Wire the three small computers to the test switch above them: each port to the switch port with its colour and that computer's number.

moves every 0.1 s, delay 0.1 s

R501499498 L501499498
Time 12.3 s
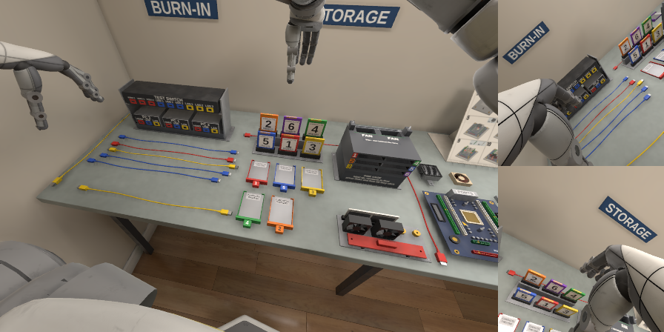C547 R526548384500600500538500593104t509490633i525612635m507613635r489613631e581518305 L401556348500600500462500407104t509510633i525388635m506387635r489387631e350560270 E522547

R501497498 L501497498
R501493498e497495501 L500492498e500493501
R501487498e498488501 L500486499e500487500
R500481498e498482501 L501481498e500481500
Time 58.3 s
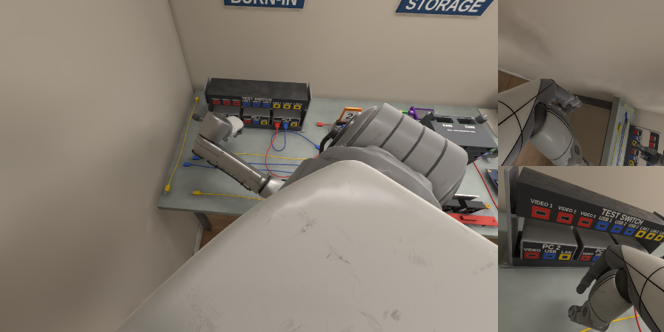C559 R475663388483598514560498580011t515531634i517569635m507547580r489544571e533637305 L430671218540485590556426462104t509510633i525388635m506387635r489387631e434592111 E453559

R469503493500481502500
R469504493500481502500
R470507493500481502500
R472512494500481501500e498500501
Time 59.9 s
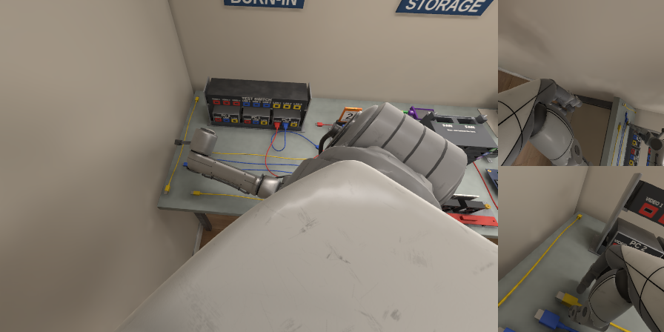C559 R447678383476597502509500600011t515531634i517569635m507547580r489544571e531636309 L430671218540485590556426462104t509510633i525388635m506387635r489387631e434592111 E453559

R501504499
hold
hold
Rt500501500i500499500
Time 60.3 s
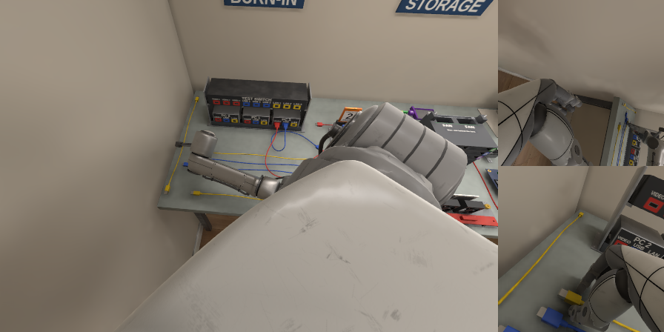C559 R446680383476597502508500600010t515532634i517569635m507547580r489544571e531636309 L430671218540485590556426462104t509510633i525388635m506387635r489387631e434592111 E453559

Rt501504500i500495500
hold
Ri500495500
Rt500503501i500495500
Ri501494500
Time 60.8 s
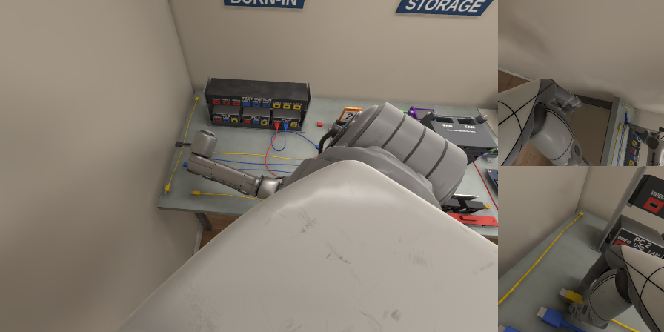C559 R446680384476597502509500600005t516535634i517565636m507547580r489544571e531636309 L430671218540485590556426462104t509510633i525388635m506387635r489387631e434592111 E453559

Rt500500499i501497499
Rt501516494i503483493m500500498r500500498
Rt503531486i506468484m500500496r500500497
Rt505542478i508461476r500500497
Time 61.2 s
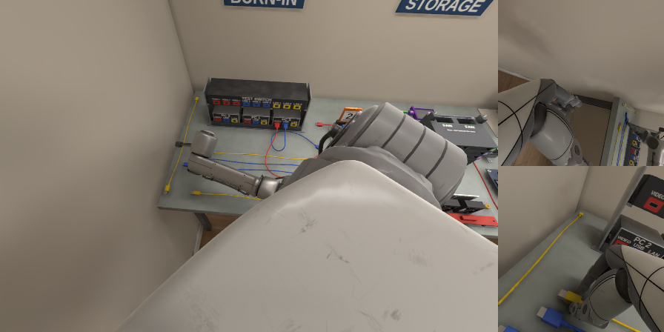C559 R446680383476597502509500600003t516536634i517562635m507547579r489544570e531636309 L430671218540485590556426462104t509510633i525388635m506387635r489387631e434592111 E453559

Rt505539480i508464479m500500497r500500497
Rt504531486i506471485m500500497r500500497
Rt502523491i504478490m500500497r500500497
Rt502519494i504482493m500500497r500501497
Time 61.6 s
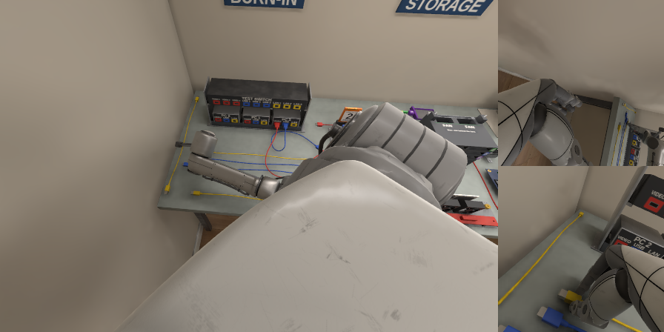C559 R446680383476597502509500600001t516537633i517561635m507548575r489544566e531636309 L430671218540485590556426462104t509510633i525388635m506387635r489387631e434592111 E453559

Rt502519494m500500497r500501497
Rt502519493i502481492m500500497r500501497
Rt502521492i500479491m500500497r500501497
R501498500t502519493i500481492m500500497
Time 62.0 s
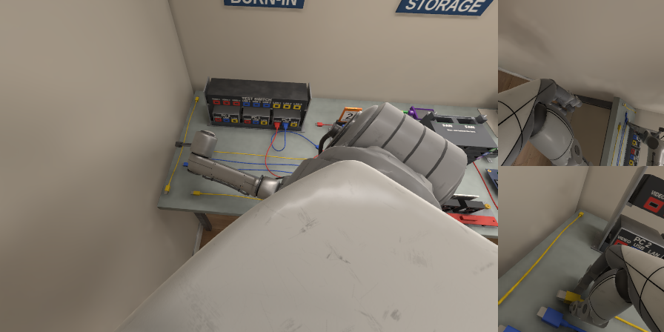C559 R446680383476597502509500600002t516537634i518562635m507548571r489545562e531636309 L430671218540485590556426462104t509510633i525388635m506387635r489387631e434592111 E453559

R502488500500502500500t502519493m500501497r500501498
R503477500500505500500t502519493r500501499
R508469499500510500500t502520493e497499503
R516466499500516500500t503524491i504477490e502497509
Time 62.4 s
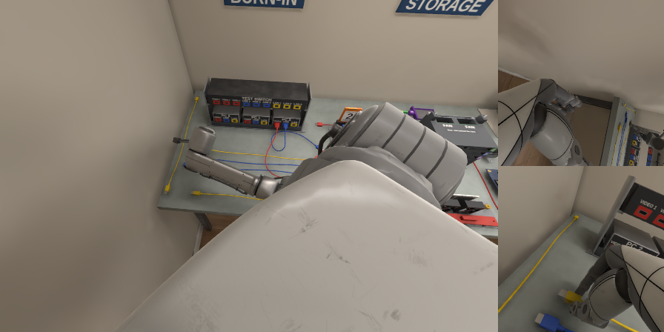C559 R447674383476597503514500599002t516537634i517562635m507549568r489546560e530636308 L430671218540485590556426462104t509510633i525388635m506387635r489387631e434592111 E453559

R527473500500519500500t503528488i505473487e505499504
R536482501500519499500t504532485i505469484
R541491501500519499500t505535483i503465480
R542496500500519499500t506538480i506462477
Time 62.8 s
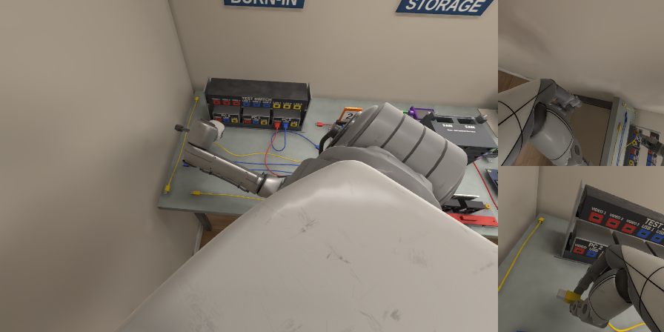C559 R460663384477597510541500591001t517538633i519562635m507549568r489546560e532636308 L430671218540485590556426462104t509510633i525388635m506387635r489387631e434592111 E453559

R543499500500519499500t506540479i507460476
R543499500500519499500t506540478
R543500500500519499500t506540479e508502490
R542499500500519499500t506539479e508501492
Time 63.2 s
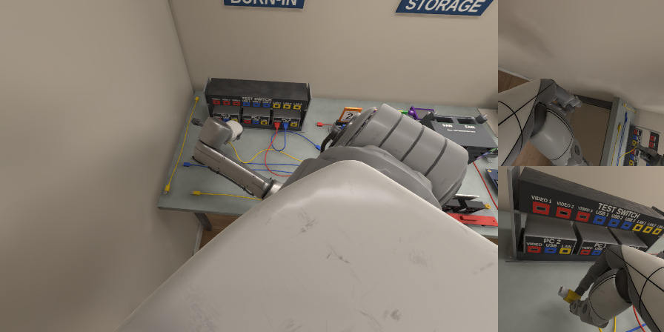C559 R478663384481597516565500576001t517538633i518562635m507549568r489546560e535638302 L430671218540485590556426462104t509510633i525388635m506387635r489387631e434592111 E453559

R543500501500520499500t506539479e506502492
R542500501500520499500t506539479e504502492
R542499500500519499500t506539479e504501493 L501499500
R542499500500519499500t506539479e504501495
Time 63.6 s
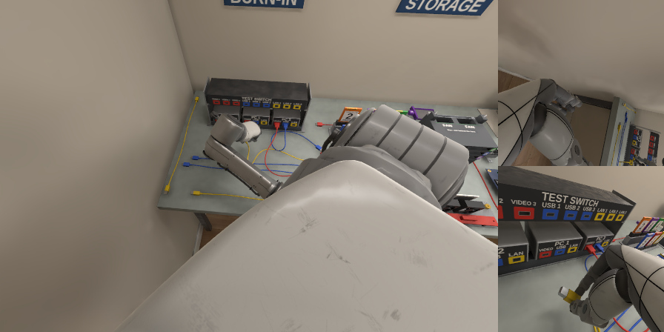C559 R496663384487597520584500554001t517538633i518562635m507549568r489546560e538638299 L430671218540485590556426462104t509510633i525388635m506387635r489387631e434592111 E453559

R542499500500519499500t506539479e504501496
R542499501500519499500t506539479e503500498
R542499501500519499500t506539479e499500497
R542500501500519499500t506539479e496501497
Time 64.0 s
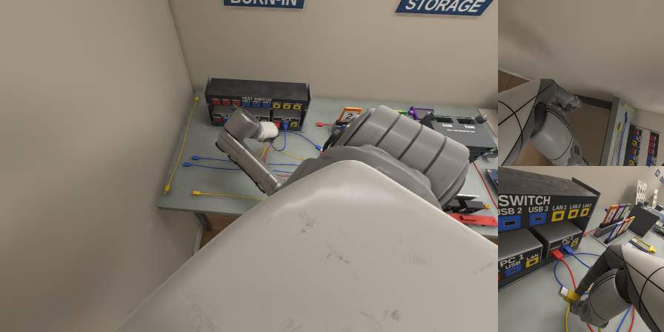C559 R514662385494597523596500528001t517538633i518562635m507549568r489546560e540639297 L430671218540485590556426462104t509510633i525388635m506387635r489387631e434592111 E453559

R541500500500520499500t506539479e498500500
R541499501500519499500t506539479
R542501503500519499500t506539479
R540504505500519499500t506539479
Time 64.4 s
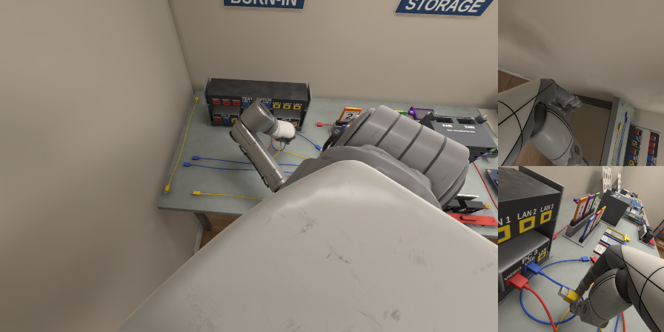C559 R533662385501597524600499499001t517538633i518562635m507549568r489546560e539639296 L430671218540485590556426462104t509510633i525388635m506387635r489387631e434592111 E453559

R533508510500517499500t506539479
R525512514500515499500t506539479
R514514515500510499500t506539479
R506513513t506539479
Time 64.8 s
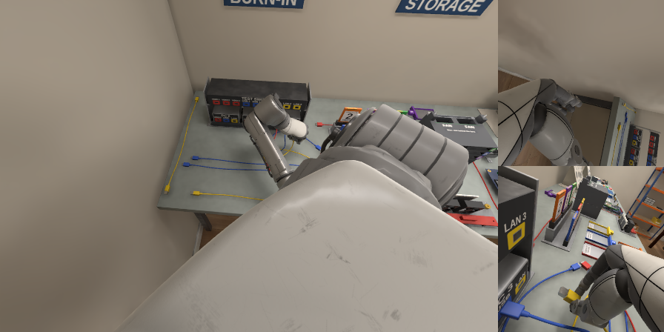C559 R546667390507597523597499475001t517538633i518562635m507549568r489546560e538638302 L430671218540485590556426462104t509510633i525388635m506387635r489387631e434592111 E453559

R502507507t506539479
R501501502t506539479
Rt506537481i508463478
Rt505529487i506469485m500501499r500501499
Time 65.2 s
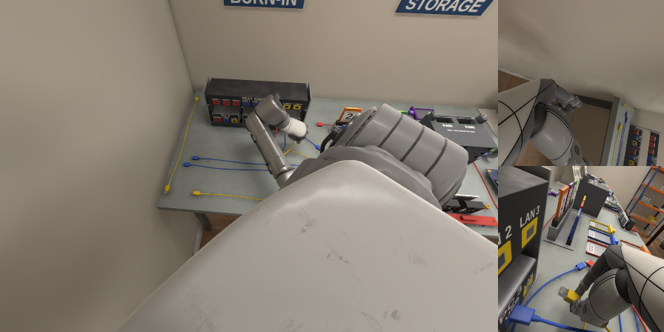C559 R547670392508597523596498473001t517538633i518562635m507549568r489546560e537637305 L430671218540485590556426462104t509510633i525388635m506387635r489387631e434592111 E453559

Rt504522492i504477490m500501498r500501498
Rt503518494i503481493m500500499r500501499
R500500500
Rt504519493m500500501r500500501
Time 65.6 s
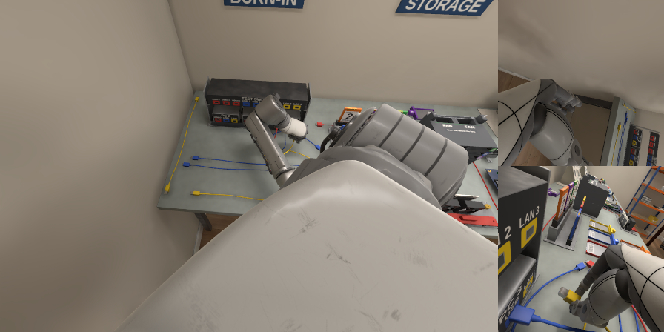C559 R547670392508597523596498474003t516537634i517562636m507549566r489547559e537637305 L430671218540485590556426462104t509510633i525388635m506387635r489387631e434592111 E453559

R500500499
Re503500501
hold
hold
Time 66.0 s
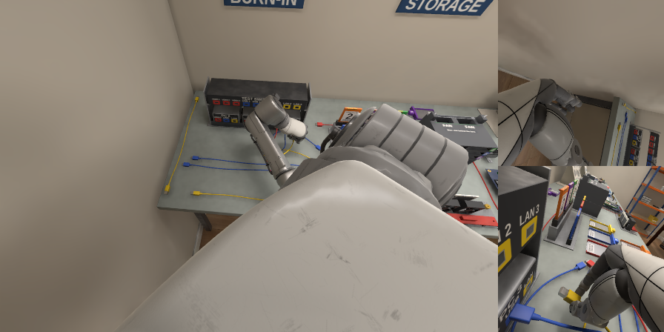C559 R546670392508597523596498474003t516537634i517563636m507549567r489547560e538637305 L430671218540485590556426462104t509510633i525388635m506387635r489387631e434592111 E453559

R502499507496497501500
R503498514492494501500e497495517
R503498516491492502500e491495519
R503498516491492502500e489495518
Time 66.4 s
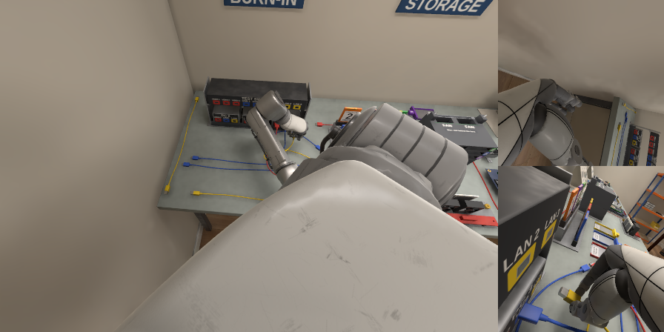C559 R547669396506599515598497480003t516537634i517563636m507549567r489547560e538636309 L430671218540485590556426462104t509510633i525388635m506387635r489387631e434592111 E453559

R502498516491492501500e489493519
R502498515492493501500e489493518
R502498511495496501500i504480492m500499501e491495513
R502499508499498500500e492497507
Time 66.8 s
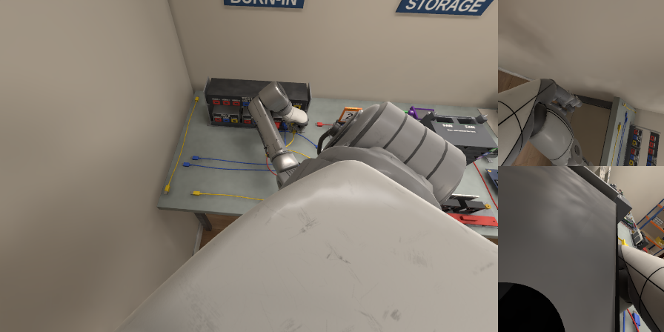C559 R548669402503600503600498491003t516537634i517563636m507549567r489547560e533633317 L430670218540485590556426462104t509510633i525388635m506387635r489387631e434592111 E453559

R502499506e492498504
R501499503e492498503
R500499504e492498503
R501500505t504523491i502476489e493498504
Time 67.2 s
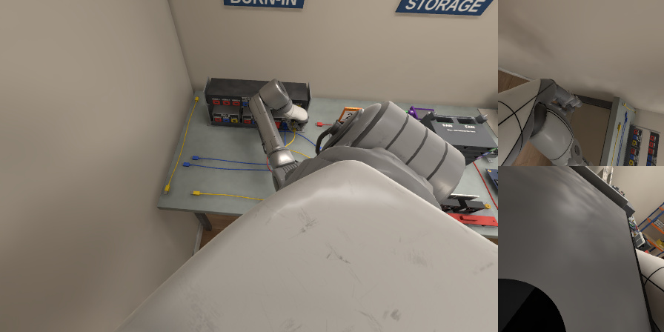C559 R548669405503600502600497492002t516537634i519563636m507548568r489547560e529632320 L430670218540485590556426462104t509510633i525388635m506387635r489387631e434592111 E453559

R501500507t505527489i503471486
R500501508t506531486i505468483
R500501508t506535483i506465480
R501500507t507539480i508462478
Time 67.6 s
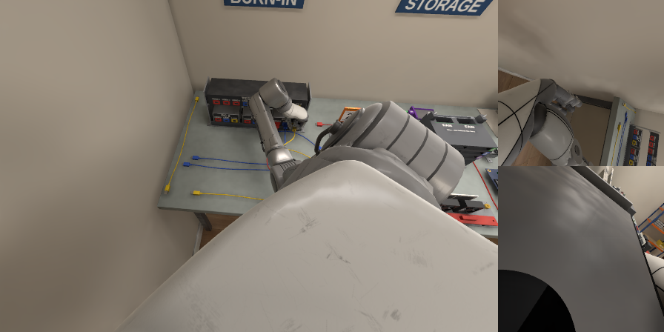C559 R548669407503600502600497492002t516537634i517562635m507548568r489547560e527631321 L430670218540485590556426462104t509510633i525388635m506387635r489387631e434592111 E453559

R501500507t508541478i509461476
R502500507t508541478
R502501508t508540478
R502501509t505540479i509460476
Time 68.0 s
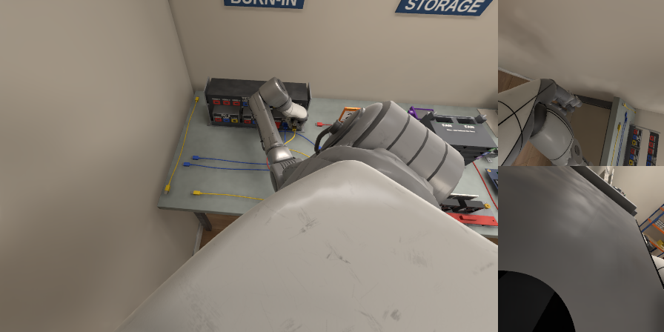C559 R548669409503600503600497492001t517538633i517562635m507548568r489547560e527630323 L430671219540484590556426462104t509510633i525388635m506387635r489387631e434592112 E453559

Rt505539479i509460475
Rt505539479
Rt505539479
R501501508t505539479
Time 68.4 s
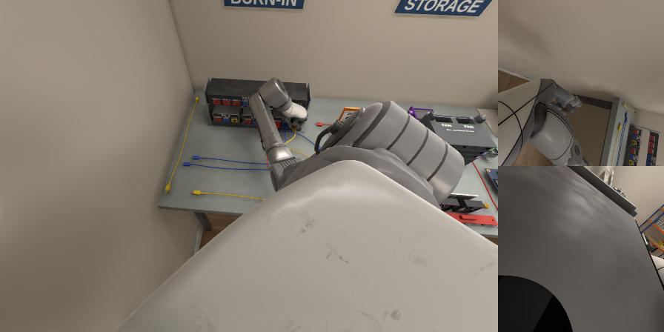C559 R548669409503600504600497492001t517538633i517562635m507548568r489547560e528630324 L430671219540484590556426462104t509510633i525388635m506387635r489387631e434592112 E453559

Rt505539479
Rt505539479
Rt505539479
Rt505539479
Rt505539479
Rt505539479
Rt505539479
Rt505539479
Rt505539479
Rt505539479
Rt505539479
Rt505539479
Rt505539479
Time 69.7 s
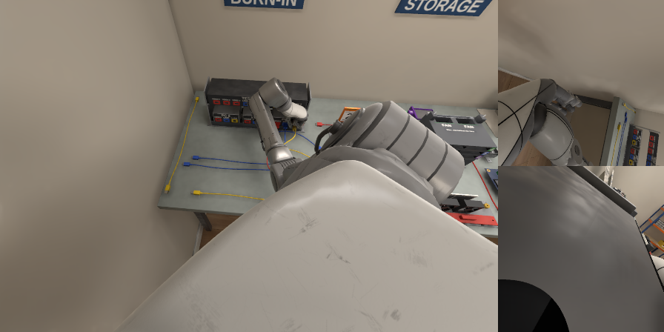C559 R548669409503600504600497492001t517538633i517562635m507548568r489547560e528630323 L430671219540484590556426462104t509510633i525388635m506387635r489387631e434593112 E453559

R501501504t505539479
R501500500t505539479
R501500498t505539479
R500500497t505539479
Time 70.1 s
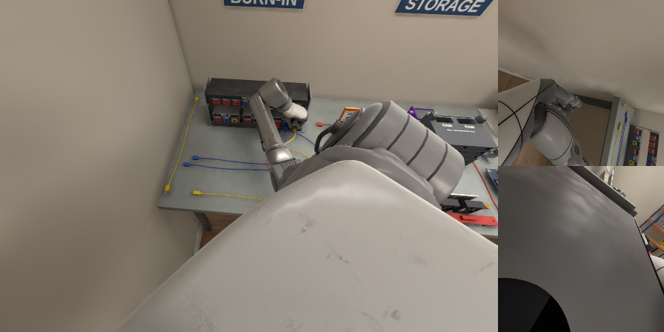C559 R548669408503600504600497492001t517538633i517562635m507548568r489547560e528631322 L430670218540485590556426462104t509510633i525388635m506387635r489387631e434592111 E453559

R500499497t505539479
R501499496t504534483i508464480m500501499
Rt503527489i506471486m500501498r500500499
Rt502519493i504478491
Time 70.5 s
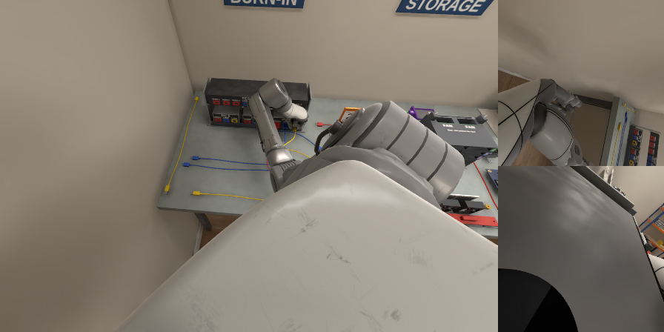C559 R548669406503600503600497492001t517538633i517562635m507549567r489547560e527631320 L430670218540485590556426462104t509510633i525388635m506387635r489387631e434592111 E453559

Rt502518494i504480492
Rt502519493m500500501r500500501
Rt502519493
Rt502519493
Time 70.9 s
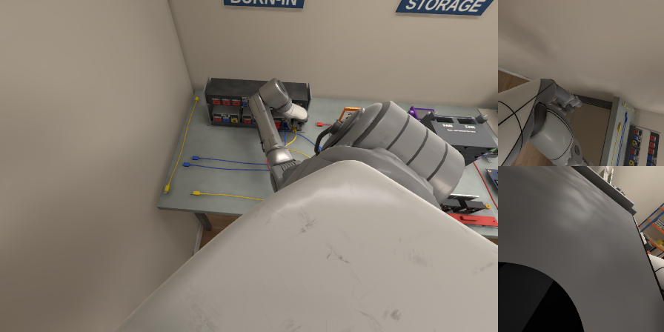C559 R548669406503600503600497492002t516537634i520562636m507549567r489547559e527631320 L430670218540485590556426462104t509510633i525388635m506387635r489387631e434592111 E453559

Rt502518494
Rt502518494r500499500
Rt502519494
hold
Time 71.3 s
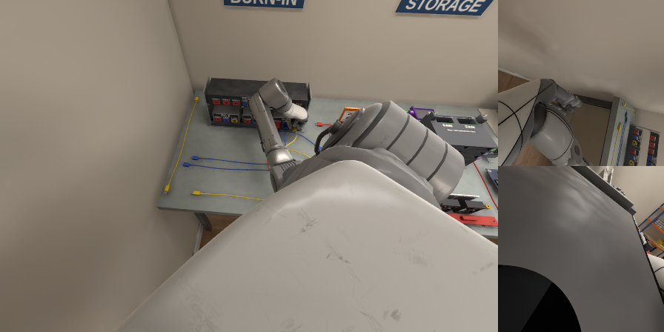C559 R548669406503600503600497492003t516537634i521562636m507549567r489547560e527631320 L430670218540485590556426462104t509510633i525388635m506387635r489387631e434592111 E453559

hold
hold
hold
hold
Rt504520493
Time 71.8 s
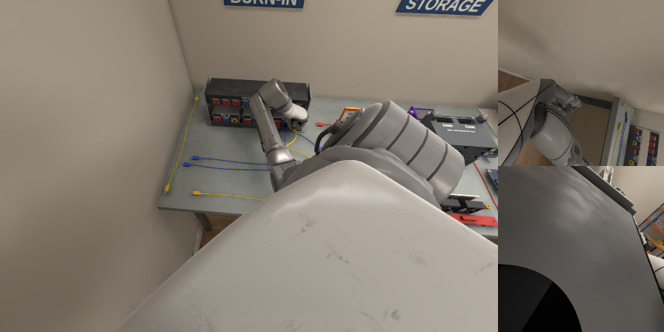C559 R548669406503600503600497492003t516537634i521562636m507549567r489546560e527631320 L430670218540485590556426462104t509510633i525388635m506387635r489387631e434592111 E453559

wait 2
Rt505520493
Rt505520493
Rt506520493
Rt506520493i500481492
R501499501t506520493
R501499503t507520492
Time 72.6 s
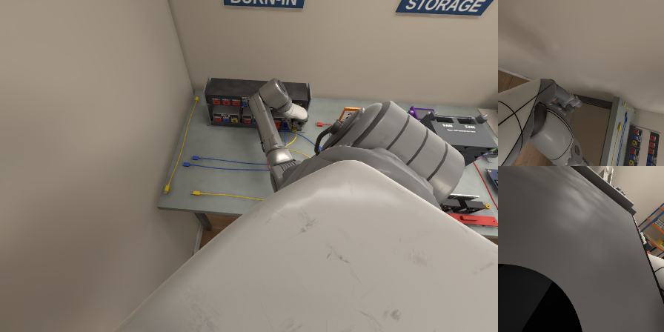C559 R548669406503600503600497492003t516537634i520562636m507549567r489546560e527631320 L430670218540485590556426462104t509510633i525388635m506387635r489387631e434592111 E453559

R501500504t507520492i503482493
R501500504t507520492
R501500504t507522492i504479492
R501500505t507525490i505474489
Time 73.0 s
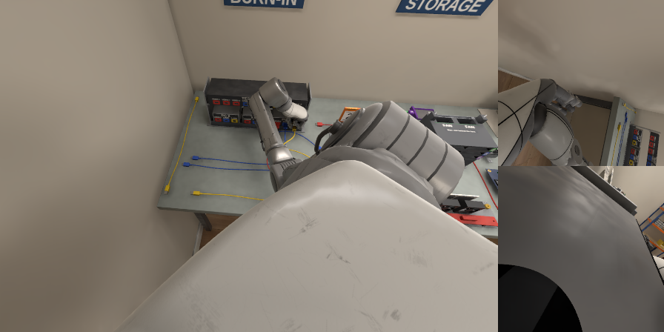C559 R548669408503600503600497492002t516538633i517563636m507549567r489546560e527631322 L430670218540485590556426462104t509510633i525388635m506387635r489387631e434592111 E453559

R501500507t507529487i505470485
R501501508t508533485i506466482
Rt504536482i508462478
Rt505539479i509459475
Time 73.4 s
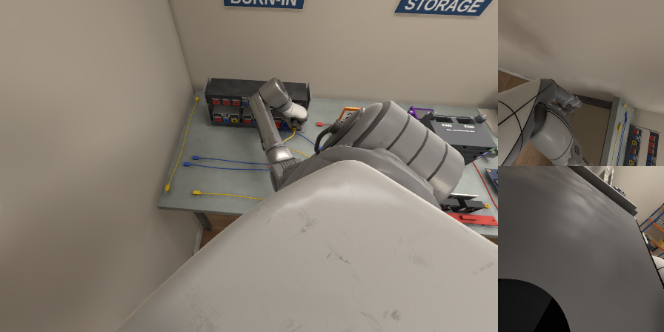C559 R548669409503600505600497492002t517538633i517562636m507549567r489546560e527631323 L430671219540484590556426462104t509510633i525388635m506387635r489387631e434592112 E453559

Rt505539479
Rt505539479
Rt505539479
Rt505538479
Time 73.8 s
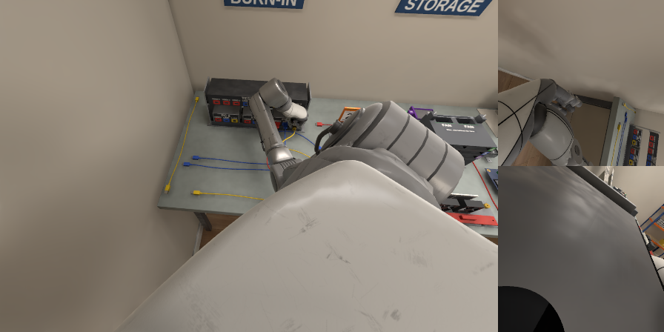C559 R548669409503600505600497492001t517539633i517563636m507549567r489546560e528631323 L430671219540484590556426462104t509510633i525388635m506387635r489387631e434592112 E453559

Rt505538479
Rt505538479
Rt505538480
Rt505538480
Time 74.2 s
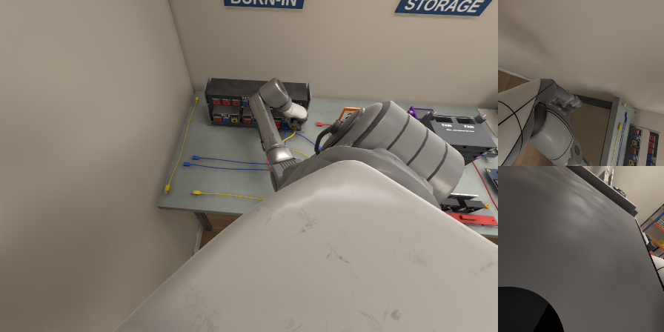C559 R548669409503600505600497492001t517539633i517563636m507549567r489546560e528631323 L430671219540484590556426462104t509510633i525388635m506387635r489387631e434592112 E453559

Rt506542475i511455470m500499501
R501501508t507548468i512450462
Rt508550466i513447460
Rt508549467
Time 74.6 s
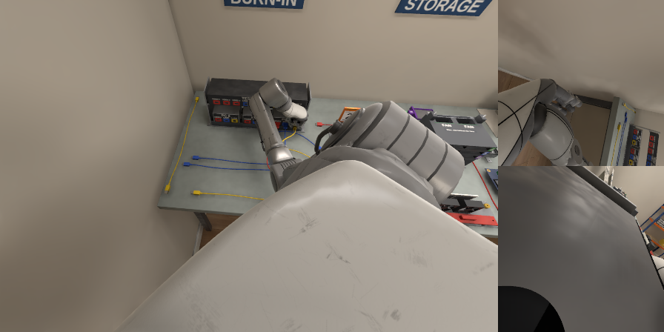C559 R548669410503600506600497492000t518543631i516567636m507548568r489546560e528631323 L430671219540484590556426462104t509510633i525388635m506387635r489387631e434592112 E453559

R501501508t506542471i514440459
Rt505535475i516435458
R503500508t504533476
Rt504533476
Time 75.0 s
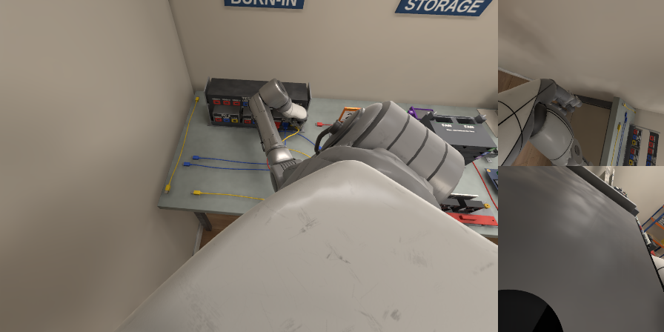C559 R548669410503600507600498493000t520555627i515576636m507548568r489546560e528631323 L430671219540484590556426462104t509510633i525388635m506387635r489387631e435592112 E453559

R502500509t505533476
Rt505533476
Rt505533476
Rt505533476
Rt505533476
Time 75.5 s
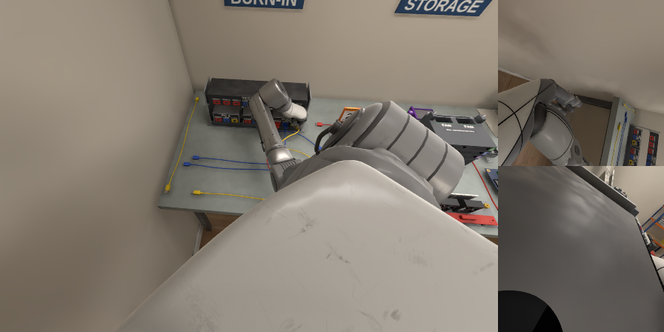C559 R548669410503600507600497493000t520554627i515576636m507548568r489546560e528631323 L430671219540484590556426462104t509510633i525388635m506387635r489387631e435593112 E453559

R502500508t505533475
R502500505t505533475
R502499501t505533476
R502499500t505533476
R502499499t505533476
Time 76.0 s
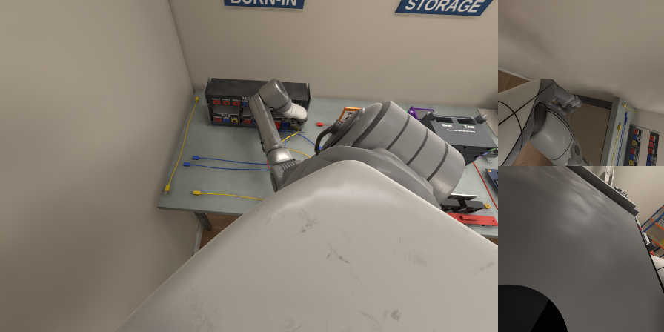C559 R548669409503600506600497493000t520555627i515577636m507548568r489546560e528631321 L430670219540485590556426462104t509510633i525388635m506387635r489387631e434592111 E453559

R501499498t504532477i516432457
R501499498t504531477
Rt504530477
Rt504530477i516431456
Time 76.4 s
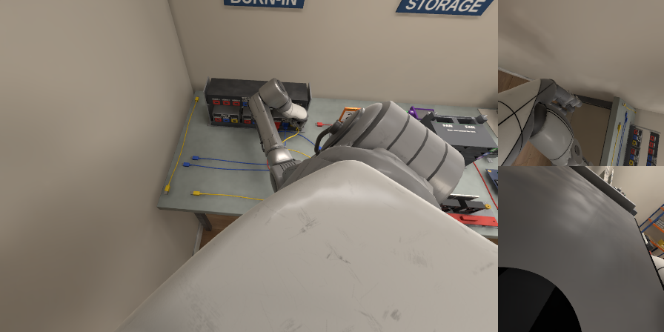C559 R548669407503600504600497492000t520556627i515578637m507548568r489546560e527631321 L430670218540485590556426462104t509510633i525388635m506387635r489387631e434592111 E453559

Rt504530477
Rt504530477
Rt504530477
Rt504530477
Rt503530477
R501499501t503530477
R501500503t503530477
R501500504t503530477
